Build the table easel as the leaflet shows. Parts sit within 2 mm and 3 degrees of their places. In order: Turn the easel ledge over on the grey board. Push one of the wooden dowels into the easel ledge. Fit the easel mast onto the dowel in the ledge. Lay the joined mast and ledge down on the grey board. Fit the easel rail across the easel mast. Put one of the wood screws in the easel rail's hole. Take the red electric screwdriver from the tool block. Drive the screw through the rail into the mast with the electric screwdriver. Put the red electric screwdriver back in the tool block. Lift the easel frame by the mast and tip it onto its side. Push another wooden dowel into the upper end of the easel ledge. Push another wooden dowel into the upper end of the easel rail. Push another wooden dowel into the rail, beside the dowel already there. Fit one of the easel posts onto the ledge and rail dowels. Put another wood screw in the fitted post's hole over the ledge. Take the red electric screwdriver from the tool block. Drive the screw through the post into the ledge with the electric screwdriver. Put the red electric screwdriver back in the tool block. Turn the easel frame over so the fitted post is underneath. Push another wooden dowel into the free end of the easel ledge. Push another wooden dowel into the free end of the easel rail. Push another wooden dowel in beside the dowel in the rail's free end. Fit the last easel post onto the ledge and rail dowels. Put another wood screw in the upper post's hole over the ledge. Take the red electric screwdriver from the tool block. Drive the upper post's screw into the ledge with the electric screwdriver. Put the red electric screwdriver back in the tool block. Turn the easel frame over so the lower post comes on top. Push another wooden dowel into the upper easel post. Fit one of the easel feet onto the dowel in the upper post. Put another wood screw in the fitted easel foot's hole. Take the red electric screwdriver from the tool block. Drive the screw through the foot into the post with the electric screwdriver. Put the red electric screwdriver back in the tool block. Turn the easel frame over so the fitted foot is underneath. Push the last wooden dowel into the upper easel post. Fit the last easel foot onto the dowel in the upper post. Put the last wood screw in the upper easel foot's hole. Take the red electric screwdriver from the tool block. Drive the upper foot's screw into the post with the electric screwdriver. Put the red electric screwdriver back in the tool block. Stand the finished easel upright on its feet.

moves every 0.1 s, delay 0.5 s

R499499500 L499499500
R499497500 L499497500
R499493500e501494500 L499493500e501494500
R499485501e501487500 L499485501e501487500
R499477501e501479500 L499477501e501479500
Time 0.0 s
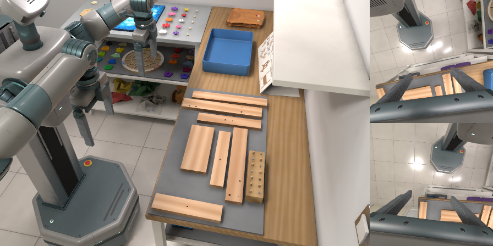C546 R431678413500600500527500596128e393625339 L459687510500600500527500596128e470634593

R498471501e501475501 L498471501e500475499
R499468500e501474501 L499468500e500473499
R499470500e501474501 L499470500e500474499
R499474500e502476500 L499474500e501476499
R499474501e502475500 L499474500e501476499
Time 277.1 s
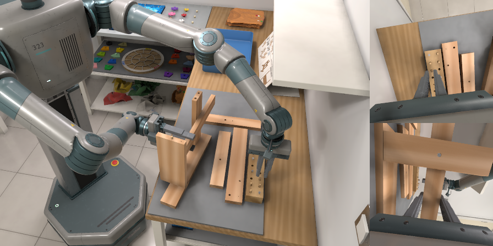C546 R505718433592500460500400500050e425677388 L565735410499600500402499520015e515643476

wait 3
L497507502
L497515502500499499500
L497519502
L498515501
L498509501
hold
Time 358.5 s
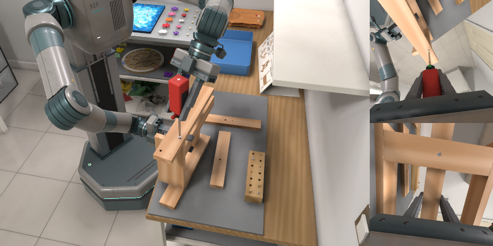C546 R503718432592500460500400500050e412654411 L490656404463582456576500435042e521618516

L499519501
hold
L498519501
hold
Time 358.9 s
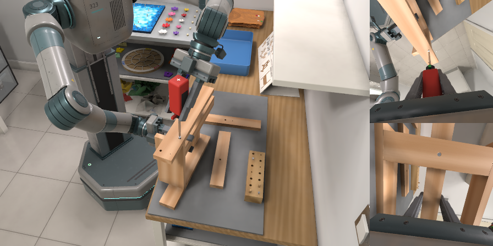C546 R503718432592500460500400500050e412654411 L490656404463582456576500435042e521618516

hold
L499519501
hold
L499519501
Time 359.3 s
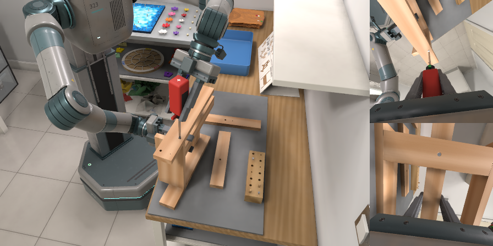C546 R503718432592500460500400500050e412654411 L490656404463582456576500435042e521618516

hold
L498519501
hold
L498519501
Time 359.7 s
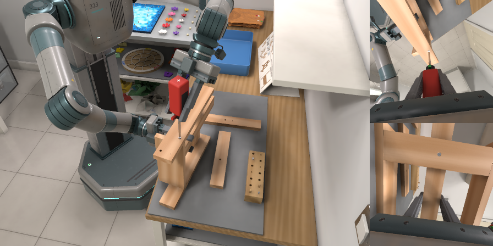C546 R503718432592500460500400500050e412654411 L490657404463582456576500435042e521618517

hold
L499519501
hold
L499519501
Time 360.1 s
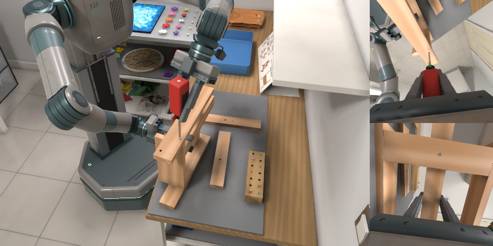C546 R503718432592500460500400500050e412654411 L490657404463582456576500435042e521619517

hold
L498519501
hold
L498519501
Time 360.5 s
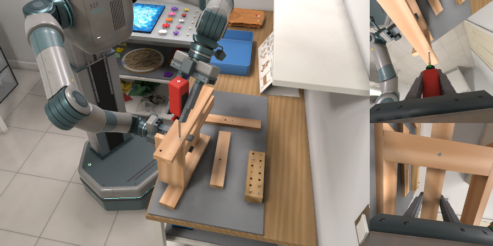C546 R503718432592500460500400500050e412654411 L490657404463582456576500435042e521619517

hold
L499519501
hold
L499519501
